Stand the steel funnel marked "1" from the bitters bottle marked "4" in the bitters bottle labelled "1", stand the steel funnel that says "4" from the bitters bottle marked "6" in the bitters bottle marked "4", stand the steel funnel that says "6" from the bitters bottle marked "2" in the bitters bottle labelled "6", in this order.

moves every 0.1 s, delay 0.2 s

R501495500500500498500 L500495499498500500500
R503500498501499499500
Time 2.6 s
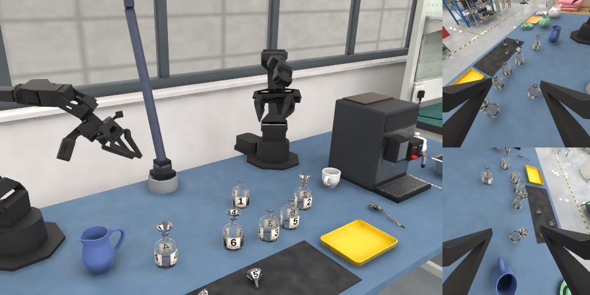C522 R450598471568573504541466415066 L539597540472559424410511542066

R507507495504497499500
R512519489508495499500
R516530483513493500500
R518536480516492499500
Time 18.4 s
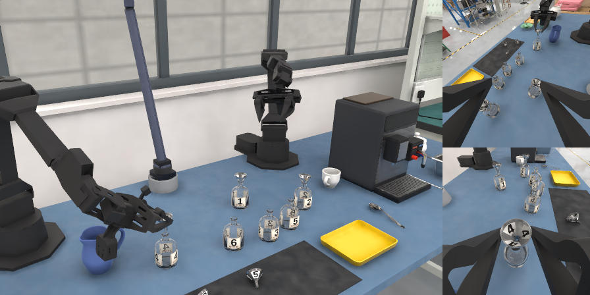C522 R468632456562558553565500424037 L539597540472559424410511542066

hold
hold
hold
hold
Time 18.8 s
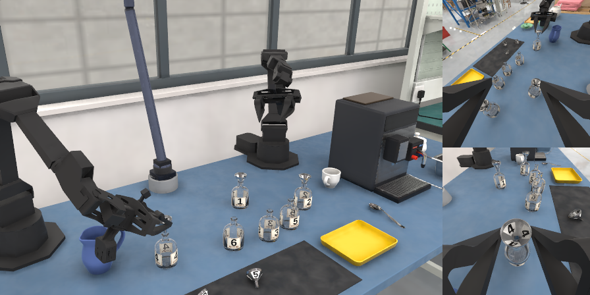C522 R468633456561558554564503424037 L539597540472559424410511542066

R501501499501500500500
R502504499502500501500
R503506498
R505506497502500501500
R505504497
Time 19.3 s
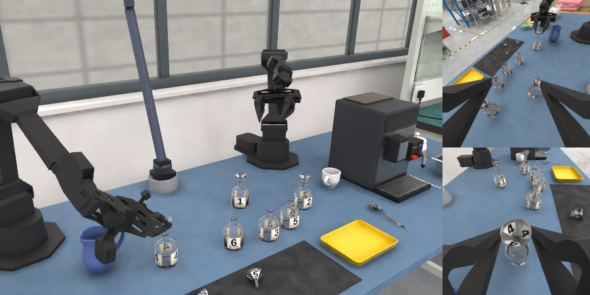C522 R467635456560558555565505424037 L539597540472559424410511542066

R505501496501501500500
hold
hold
R504496497
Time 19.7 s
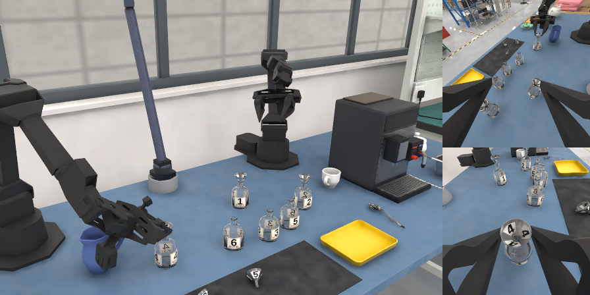C522 R468638456559559556564508424037 L539597540472559424410511542066

hold
R504496497499500499523
hold
hold
hold
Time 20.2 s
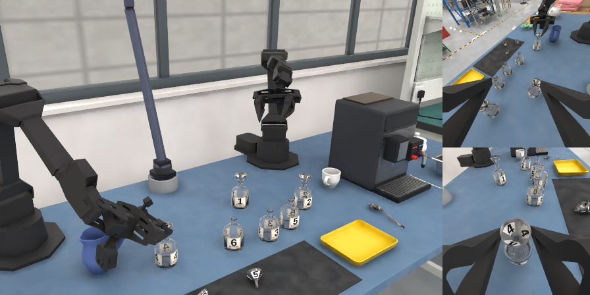C522 R468638456559559556564508424048 L539597540472559424410511542066

hold
hold
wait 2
R501480495499501497500 L506504496500502501500
R497466493 L514515492501504502500
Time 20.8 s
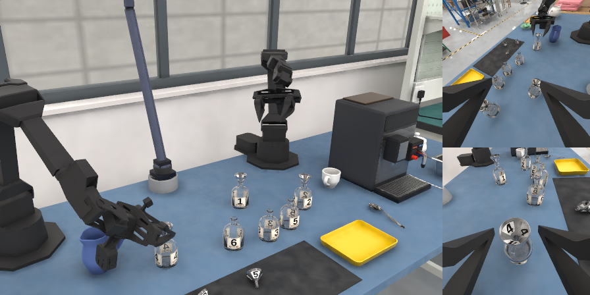C522 R468638456558559556564508424060 L539597540472559424410511542066

R486452495 L526531485503506503500
R475444500498500497500 L536540480503508506500
R463443508 L543543476503509507500
R455447515 L547543474502509508500
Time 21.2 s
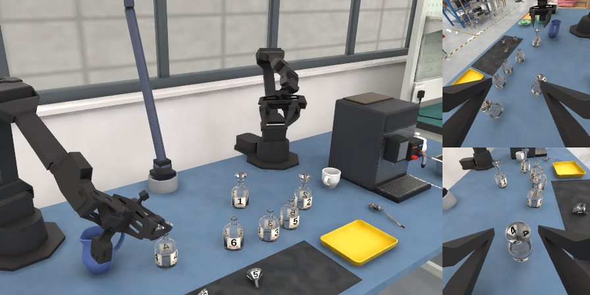C522 R464629455559559555564508423060 L545605536467561428414512550066

R456455516 L545541476502508508500
R463464514 L541536478501508507500
R476477509 L533526482500506506500
L524518486500505504500
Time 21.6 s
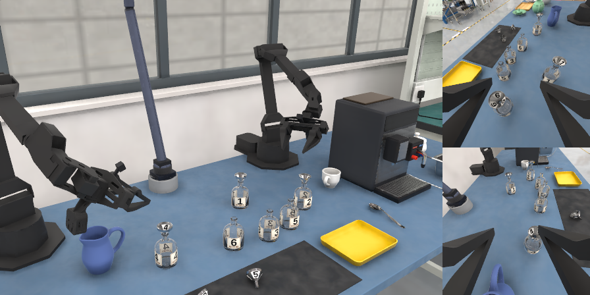C522 R451615459559559555564508423060 L559621529455561435420505559066

L515509490
R497495502 L508503492
R498495501500500499500 L505498494
hold
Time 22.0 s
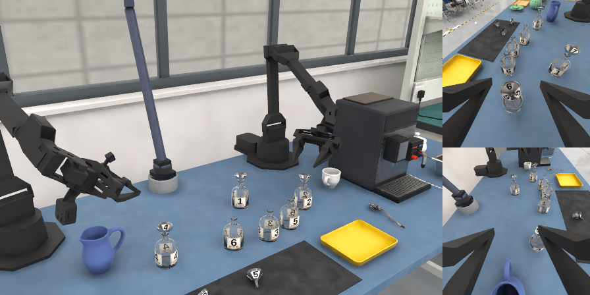C522 R448613461559559555564508424060 L565627527450560438422501563066

hold
hold
L503500494499500502488
L503506491499500503500
L501515491500500503500
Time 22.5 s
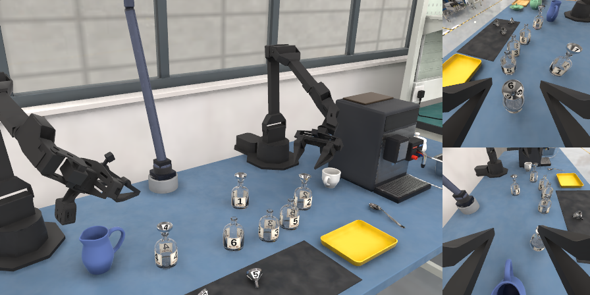C522 R448613461559559556564508424060 L565627526450560438422500563066

L499520492500500502500
L498519493
L497516495500500501500
L497510496
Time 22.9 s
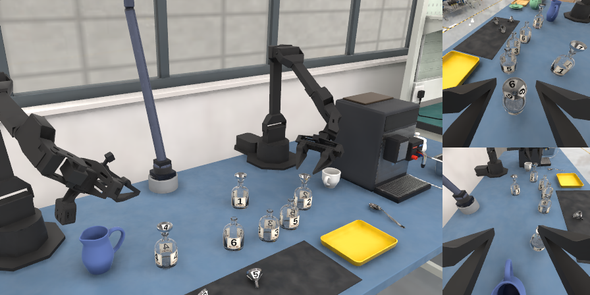C522 R448613461559559556564508424060 L566633525448559439423498564054

hold
hold
hold
hold
